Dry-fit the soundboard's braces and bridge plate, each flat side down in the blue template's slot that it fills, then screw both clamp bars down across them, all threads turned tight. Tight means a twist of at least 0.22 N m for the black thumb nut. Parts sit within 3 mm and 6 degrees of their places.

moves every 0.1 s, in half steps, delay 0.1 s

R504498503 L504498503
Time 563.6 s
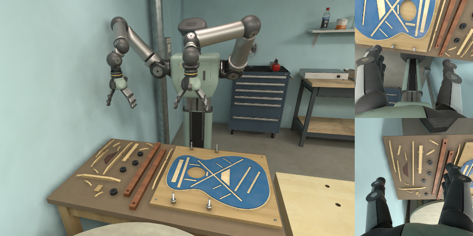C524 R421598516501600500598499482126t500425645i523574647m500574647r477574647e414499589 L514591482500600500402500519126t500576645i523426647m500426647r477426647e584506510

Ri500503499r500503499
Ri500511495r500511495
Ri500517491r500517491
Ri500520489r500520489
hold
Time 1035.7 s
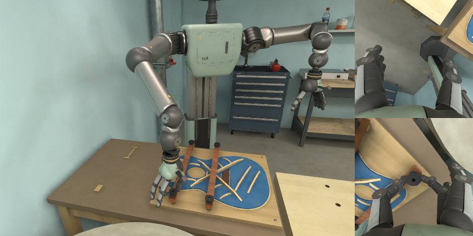C524 R493650405500600500419500441025t500477644i523578645m500520646r477577645e462532457 L661601494499600500402499483126t500576645i523426647m500426647r477426647e691514558

hold
hold
R498500502500516500500
R499500504500536500500
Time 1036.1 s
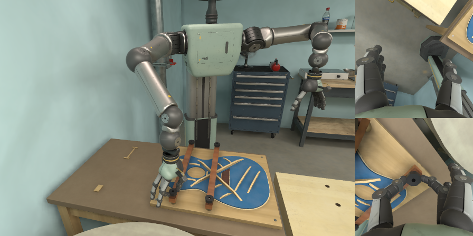C524 R494650405500600500419500442025t500477644i523578645m500520646r477577645e462532457 L661601494499600500402499483126t500576645i523426647m500426647r477426647e691514558

R499502504500566500500
R499502504500594498500
R499502504500608498500
R499502504500610500500
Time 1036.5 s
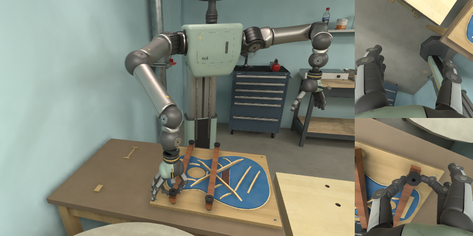C524 R494651405501600499400501503025t500477644i523578645m500520646r477577645e459537459 L661601494499600500402499483126t500576645i523426647m500426647r477426647e691514558

R499502504500610500500
R499502504500612500500
R499502504500612500500
R499502504500610498500
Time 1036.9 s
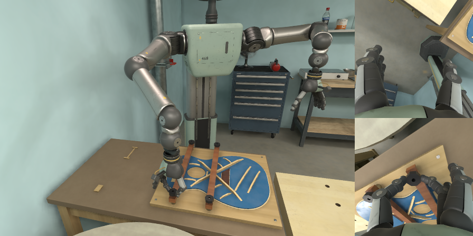C524 R494650405500600499427500568025t500477644i523578645m500520646r477577645e458541460 L661601494499600500402499483126t500576645i523426647m500426647r477426647e691514558

R499502504500610498500
R499502504502612500500
R498502502502610500500
R498502502500612500500t500515495m500478491
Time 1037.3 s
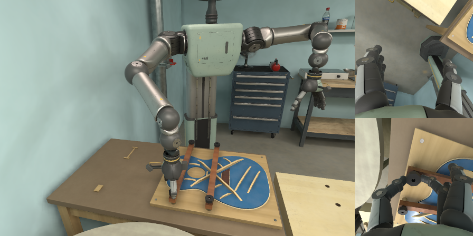C524 R494650405500600500509500600025t500477644i523578645m500520646r477577645e458547461 L661601494499600500402499483126t500576645i523426647m500426647r477426647e691514558

R498502502500612500500
R498502502500612500500e506516501
R498502502500610500500
R498500502500610500500
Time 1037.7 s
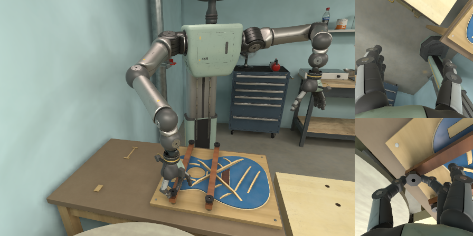C524 R494651405500600500572500569025t500477644i523578645m500520646r477577645e458550462 L661601494499600500402499483126t500576645i523426647m500426647r477426647e691515558

R498500502500612500500t500516495m500477491
R498500502500610500500
R499500504500610500500
R497500504500608500500
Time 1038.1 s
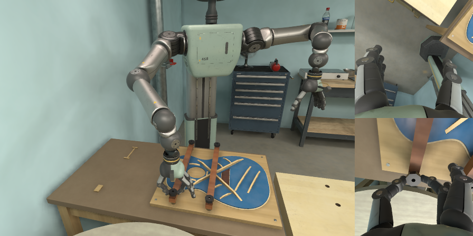C524 R494650404500600500600500494025t500477644i523578645m500520646r477577645e458554464 L661601494499600500402499483126t500576645i523426647m500426647r477426647e691515558

R497502504500610500500
R497502504500610500500e504504501
R499500504500610500500t500514495m500478492
R499502504500610500500e504500500
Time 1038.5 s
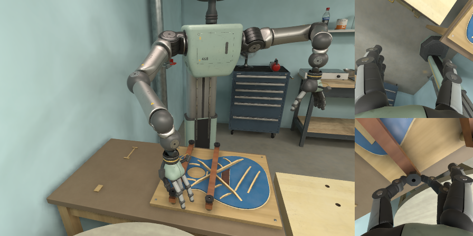C524 R494650404501600500563500422025t500477644i523578645m500520646r477577645e458556465 L661601494499600500402499483126t500576645i523426647m500426647r477426647e691515558

R499502506500610500500t500513495m500480492
R497502506500608500500t500513496m500480493e502500500
R497502506500608500500t500512496
R499502506500602500500t500512496m500479492
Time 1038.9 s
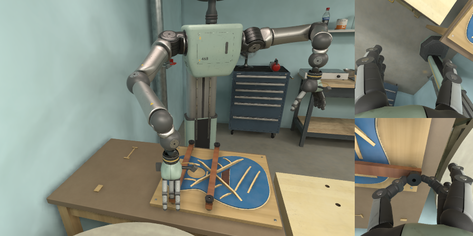C524 R494650405501600499487500401025t500478644i523578645m500521646r477577645e457557465 L661601494499600500402499483126t500576645i523426647m500426647r477426647e691515558

R499502506502564500500t500513496m500478492
hold
hold
hold
